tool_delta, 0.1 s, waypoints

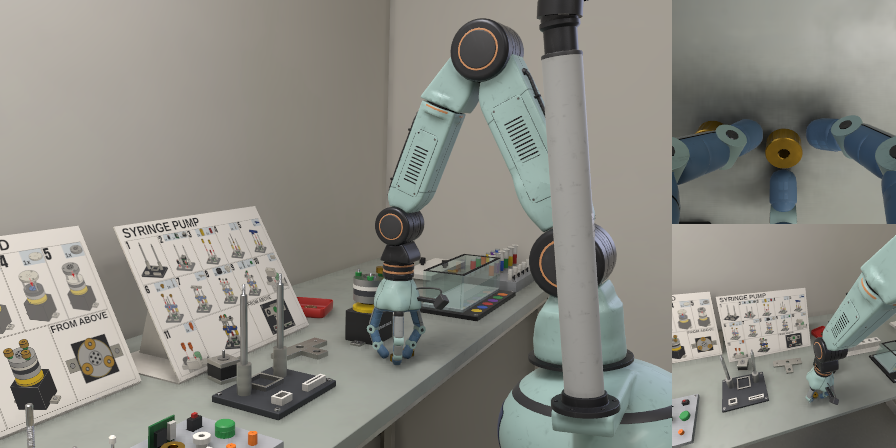R 122 425 1280, 0 100 0, -88 0 -48, 32, tips 0 -24 147, 21 12 147, -21 12 146. Base. Camera 1340, 0 13 99, 100 -1 0

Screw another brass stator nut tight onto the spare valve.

R500500499501500501494t500505500i496498500m504498500 B500500500
